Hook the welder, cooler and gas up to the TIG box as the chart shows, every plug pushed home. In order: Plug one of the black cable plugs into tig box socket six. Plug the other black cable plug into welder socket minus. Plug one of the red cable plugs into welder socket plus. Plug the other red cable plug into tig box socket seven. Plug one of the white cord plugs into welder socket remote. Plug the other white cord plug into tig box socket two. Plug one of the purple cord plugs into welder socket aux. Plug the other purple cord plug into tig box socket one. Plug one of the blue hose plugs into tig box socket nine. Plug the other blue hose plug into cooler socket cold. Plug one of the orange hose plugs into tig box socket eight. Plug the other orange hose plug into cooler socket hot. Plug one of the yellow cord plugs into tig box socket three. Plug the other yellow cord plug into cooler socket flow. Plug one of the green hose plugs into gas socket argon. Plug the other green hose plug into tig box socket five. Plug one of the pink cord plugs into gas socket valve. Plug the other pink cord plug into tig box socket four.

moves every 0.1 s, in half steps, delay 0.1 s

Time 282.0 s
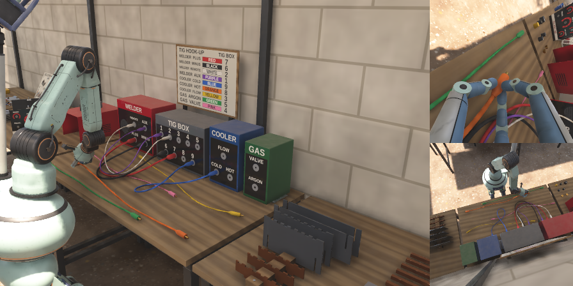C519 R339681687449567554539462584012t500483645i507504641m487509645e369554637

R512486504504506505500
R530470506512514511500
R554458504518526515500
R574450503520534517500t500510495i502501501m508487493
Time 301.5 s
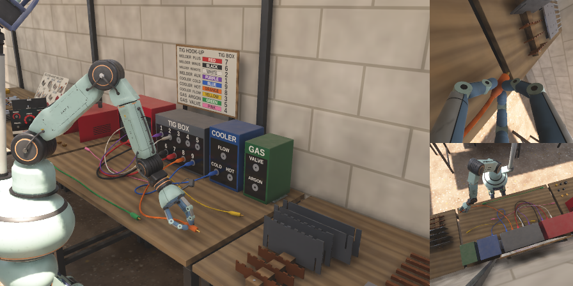C519 R481681546559567455473463411013t500483645i508505642m486509645e409559584

R500498500t500510495
hold
hold
Rm508488493
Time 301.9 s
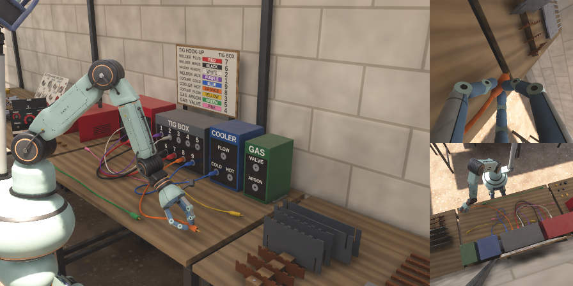C519 R481681546559567455473463411013t500483645i508505642m486509645e409559584

R502500504500498500500i501500501
R511494520498490496500
R520486538494482491500
R529478562492470487500
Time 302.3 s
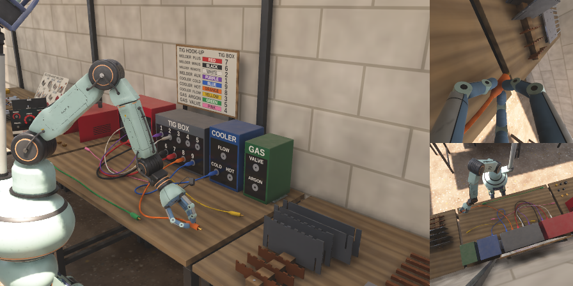C519 R483680549562565457477462410013t500483645i509505642m485509645e409559584

R537476583492458484500
R537478590493454483500t499512494m509486493
R535482593496452485500t499513493i498498498m511485491
R529488594499452487500t499515492i496497497m513484490
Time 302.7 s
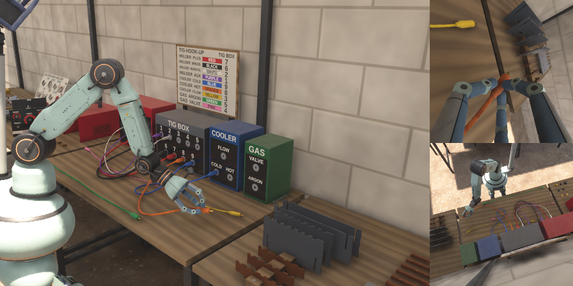C519 R491674567580555474500458409013t500483645i509505643m485509645e409559589

R524492595501450488500t499516491i495496497m514483489
R520496593500450490500i496497498
R519500594500450493500t499515491
R516504595502448497500
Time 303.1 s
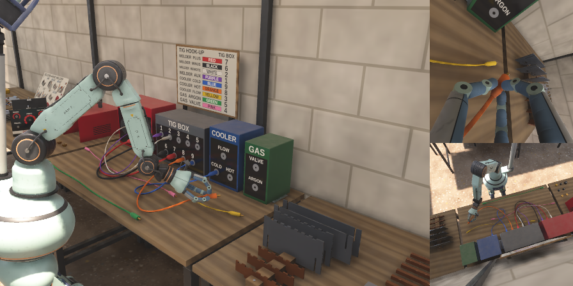C519 R497672589588548505529456415012t500484645i508504642m485509645e410561591

R514510595501448498500
R512514597501450498500
R510518600500448503500t499515492i498498499m514482488
R512522601498450506500
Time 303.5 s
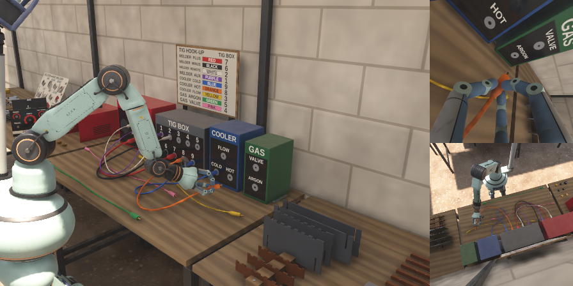C519 R500675611580547537558456431012t500484644i508504642m485509645e413565591

R517528600494454508500
R529526594493466510500
R537520580491478509500
R534514556494488505500t499515493i499499500
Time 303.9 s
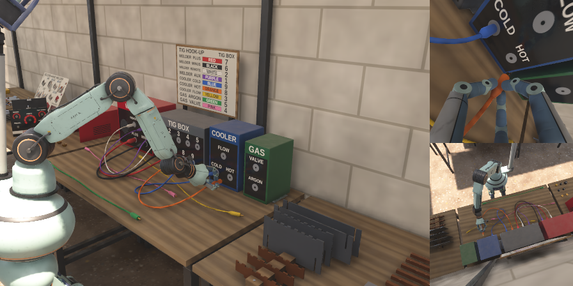C519 R504680633563553556577457453012t500484644i508504642m485508645e417572596

R526506533t499515492
R514500515t499513493i502501501m512484490
R503500502t499511494i505502502m510487492
Rt499512494
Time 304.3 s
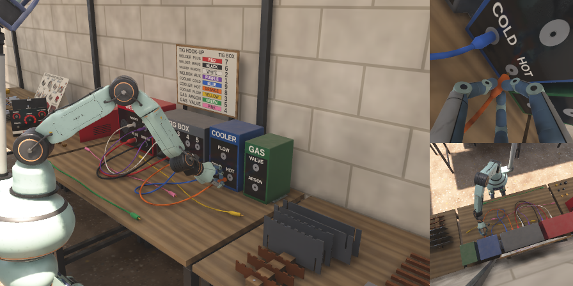C519 R509681639561555557579457457013t500484645i509504642m485508645e419576599

Rt499511494
Rt500506498i498500499m506494497
hold
hold
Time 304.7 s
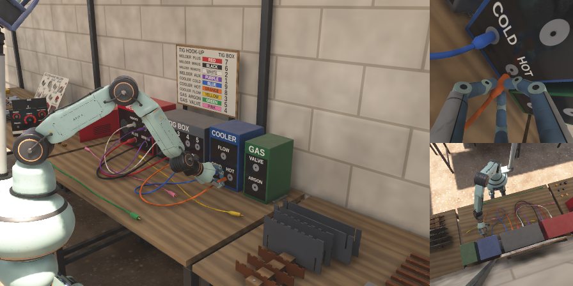C519 R509681639561555557579457457015t500483645i512506643m485509645e419576599

R508500506499498502500m506493496
R516500512499496502500
R515502510500496500500
R508504506
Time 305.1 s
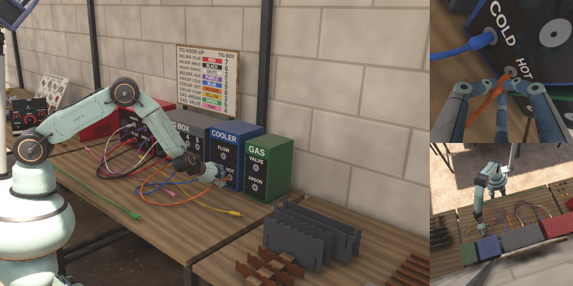C519 R511682640559556558580458458014t500483645i510506643m485509645e420577599

R508504503
R507502505
R505498506495500507500
R506494509490500510500t499508496m506491496
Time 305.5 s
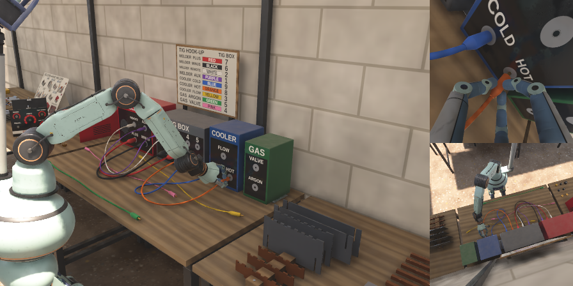C519 R512682641559556558581458459015t500483645i510506643m485509645e421579599

R511496512t499510495i498499499m508490494
R515498513t499511494i496497498m511489493
R512500511t499513493i494496496m514489491
Rt499514492i493496496m517489490
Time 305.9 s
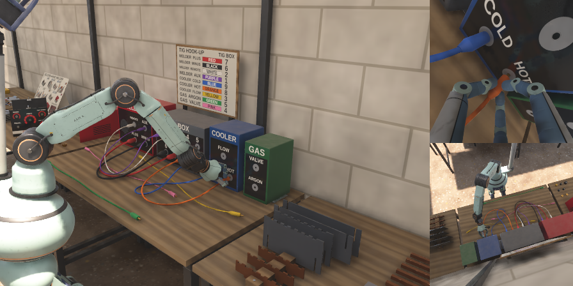C519 R514681642557561555582460460014t500483645i508504641m483507645e420578600

Rt499515492i493496496m518489490
Rt499515492m518490490
Rt499515492
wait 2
R509498509
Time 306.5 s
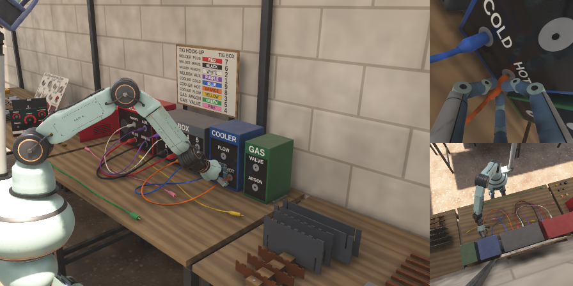C519 R514681642557561555582460460013t500483644i508504641m483507645e420578601

hold
R509498511t499515493i494495497m519490490
R507500510
Rt499515493i495495498
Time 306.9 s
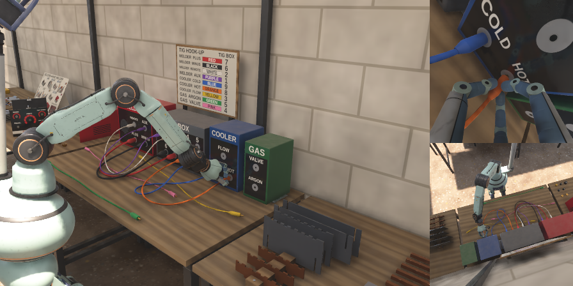C519 R514681643557561555582460460013t500484644i507504641m483507645e420578601

Rt499515492
Rt499515492i496495497
Rt499515492m519490489
Rt499515492
Rt499515492
Rt499515492i497495498m519490490
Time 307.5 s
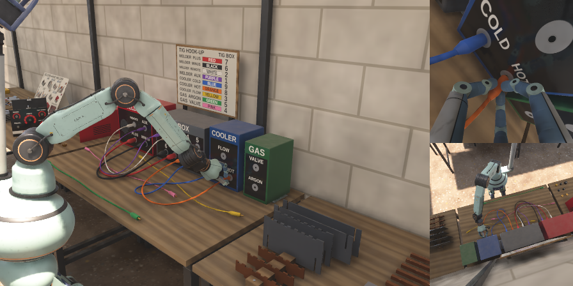C519 R514681643557561555582460460012t500484644i507504641m484508645e420578601

Rt499515492
Rt499512495i498496499m514492493
R502502504t500504498i499499499m505497498
R500500500t500499500i501501500m499500500
R500500500t500497500i503502500m497501500
R500500500501500498500t500496500i504502501m496501500
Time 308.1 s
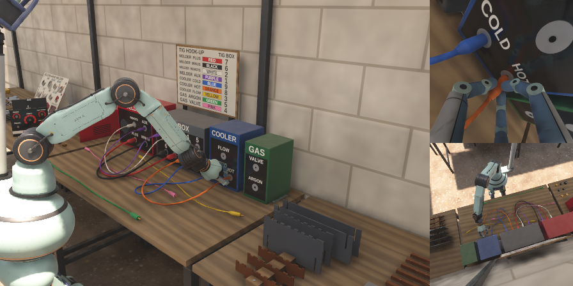C519 R514681643557561555582460460014t500483645i507504641m484509645e420578601

R497504498509500491500
R495508494517500483500t500499500i502501500
R494510491522500479500t500499500i503502501
R494508491523500477500t500497501i507504503m499502501
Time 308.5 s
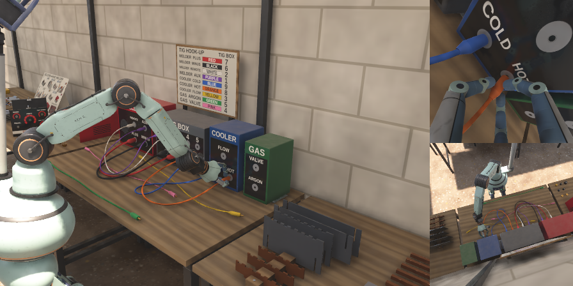C519 R513681643560553559580457457021t500479645i511506641m480510645e421580600

R493508493523500477500t500496501i509505504m498502501
R495508494522502479500t500496501i508505503m498502501
R496506495514502488500t500498501i506503503
Rt500499501m499501501
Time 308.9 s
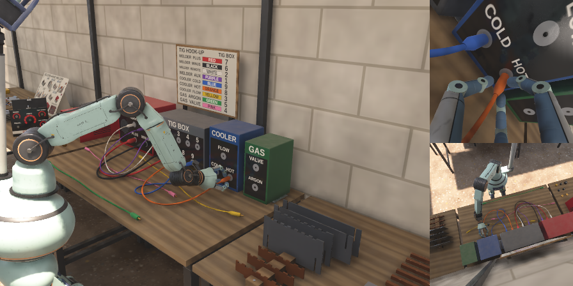C519 R512683641568532566572453449031t500476646i519511645m479511646e425587598

Ri502501501
hold
Rm500501500
hold
Rt500499500
hold
Rt500505500i496498500m505497500
R500502500t500505500
R498504499t500505500i496498500
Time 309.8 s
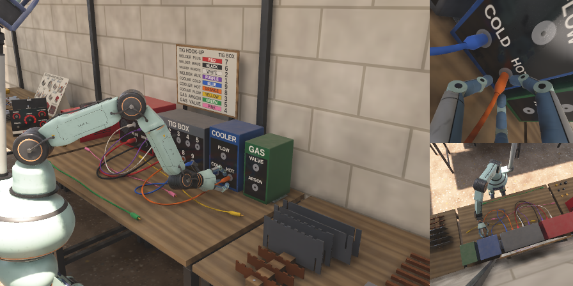C519 R512683641568530567571453448034t500475647i522512646m478513647e426589598

Rt500505500i496498500m505497500
Rt500505500i496498500m505497500
Rt500505500i496498500m505497500
Rt500505500i496498500m505497500
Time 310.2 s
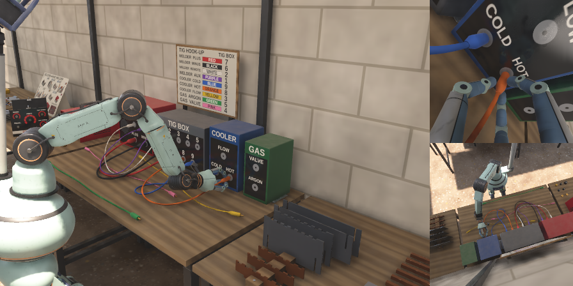C519 R512683641568530567571452448021t500482647i517510647m484509647e426589598

Rt500500499i496498500m501499500
R500500500501500498500t500501499i499500500m502499499
R500500503t500515493i484490490m518489489
R502498504t500527485i471483477m532482475
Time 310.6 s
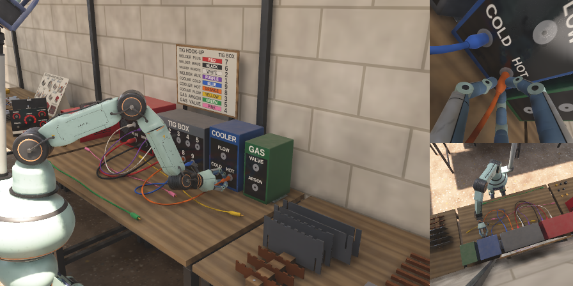C519 R512683641568529567571452448017t500483647i514508647m486508648e426589598

R505498506t500526484i470483476m531482474
R509500511t500527483i470482475m532481473
R514502515t500529481i467480472m535479469
R521504519t500532478i465479467m537477464
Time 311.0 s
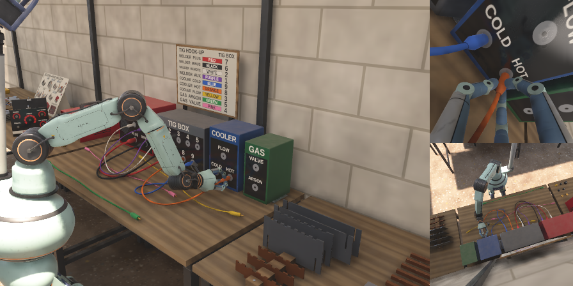C519 R512683641568529567571452448012t500486646i512508645m488507646e426589598

R521502522t500533476i463478464m539477461
R521502522i463478465
R521506522
R517508517
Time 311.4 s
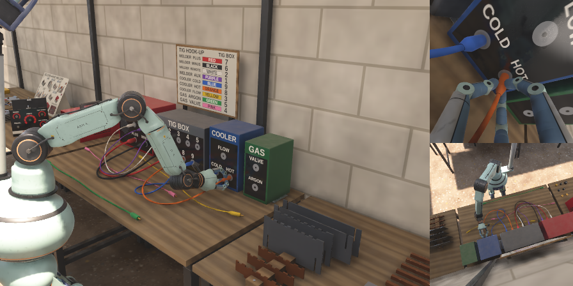C519 R513683643568529567571452448012t500486645i512508645m488507646e426590599

hold
R519506518
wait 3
R509504509
R502500501t500526484i470482476m532481474
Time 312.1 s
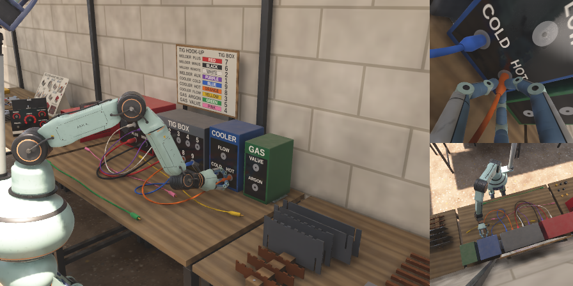C519 R513683643569528567571452448012t500486645i512508645m488507646e426591599

R500500500t500509496i488493494m512493494
R500500500t500499500i501500500m499500500
Rt500497500i502501500m498501500
Rt500495499i504502499m497502499
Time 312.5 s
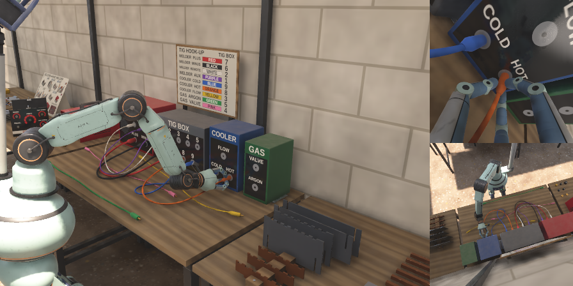C519 R513683642568529567571452448016t500484646i513509646m486508647e426590598

Rt500491500i509504500m491505500
Rt500491501i510505501m490505500
Rt500495501i506503501m494503500
Ri502501501m498501500
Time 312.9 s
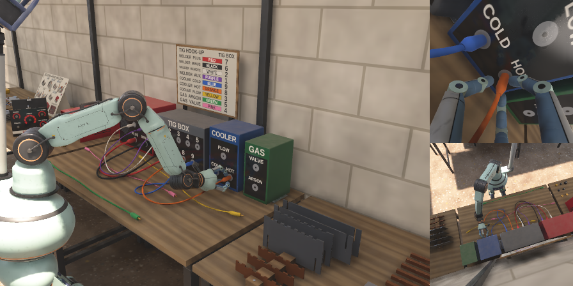C519 R513683642568529567571452448034t500475646i521513646m478513646e426590598

R498500499
R495498497
R481490482
R465478463
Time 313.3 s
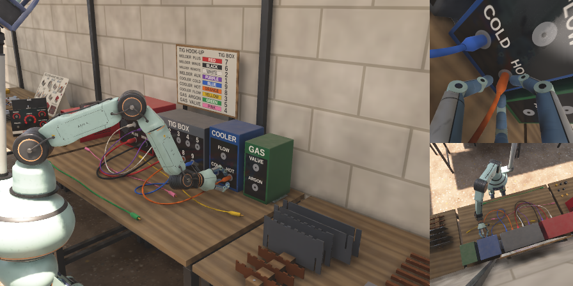C519 R512683642568529567571452448035t500475646i522513646m478513646e426589598

R450460443498506503500
R442446430495514507500
R458442431491526509500
R479450436487538515500t500503500i497498500m503498500
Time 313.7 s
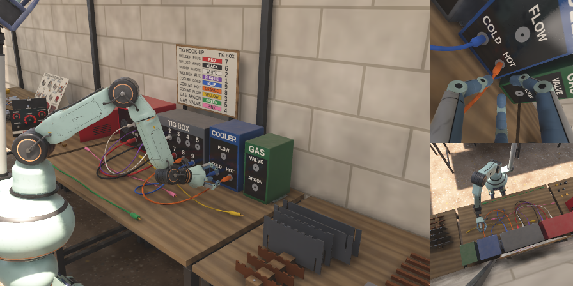C519 R501674628573533560568453444035t500475646i522513646m478513646e421576593

R489466443486544520500t500509497i489494496m510494496
R495480445488546521500t500502500i498499500m502499500
R498490444491546520500t500510496i487492494m513493494
R496496446492546521500t500497502i504502502m497502502
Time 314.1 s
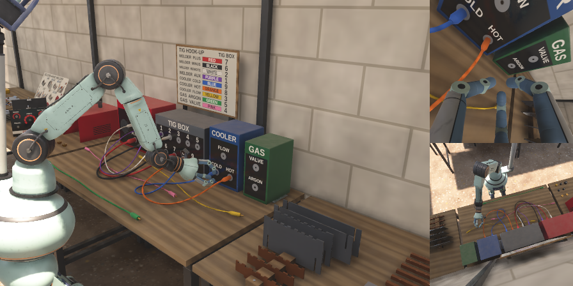C519 R499667614582548532554456428023t500480645i516510645m483510645e409561595

R498502444494548523500
R498512444495548524500
R504536446497546522500
R514558449499542519500
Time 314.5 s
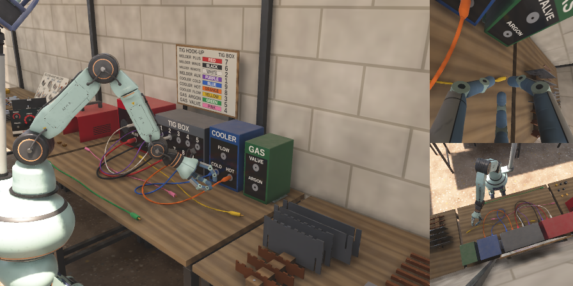C519 R499669601579562502533461414027t500478647i519511646m482511646e404556597

R521558466501528513500
R523546485500512507500
R513524495499504504500
hold
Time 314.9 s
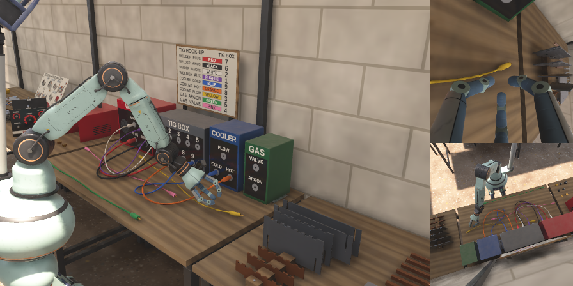C519 R503681595572568489522463409029t500478647i519511646m481511646e411563599

hold
hold
R500502500
hold
R500500500
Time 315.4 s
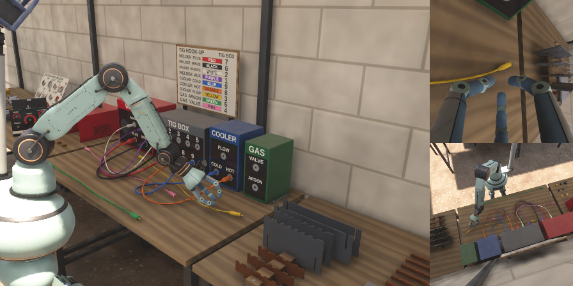C519 R503681595572569489521463409029t500478647i519511646m481511646e411564599

hold
R502500501501502498500
R512504501498508496500
R522506501496516495500
R532508500495524497500
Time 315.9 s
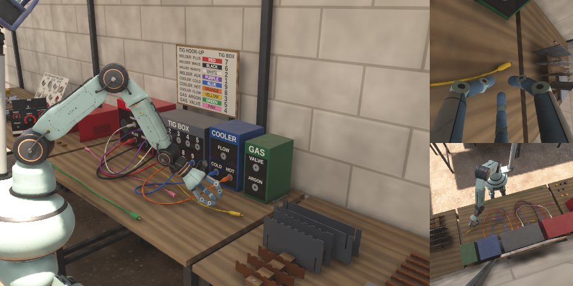C519 R504681595572568487518463409029t500478647i519511646m481511646e412565599

R537510499496528502500
R537512499499526509500
R536518498502524511500
R537532497505520511500
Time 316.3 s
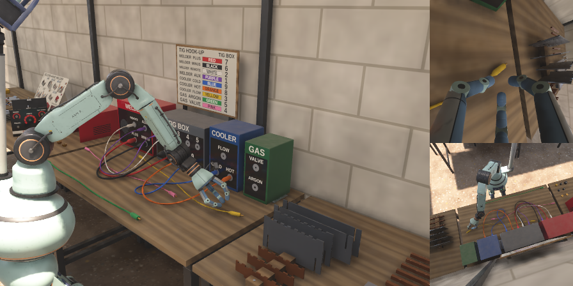C519 R511683595568568473502461408029t500478647i519511646m481511646e416572603

R538544495506514509500
R525540496507506505500
R510530497506498502500
R500516497
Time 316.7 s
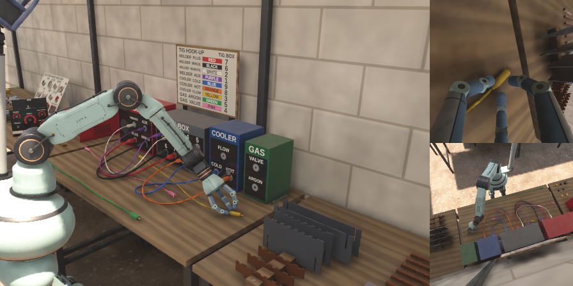C519 R518692594560574469495465407029t500478647i519511646m481511646e421582603

hold
hold
R500506497t500497501
hold
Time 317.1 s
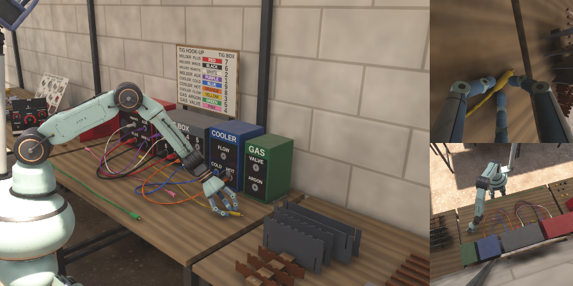C519 R519693594561574471496467406027t500479646i519511646m481511646e422583603

hold
R502508501t500510501i490494500m509494500
R503512502
Rt500502501i497498500m503498500
R501508498500500500500t500502498i494496496m506496496
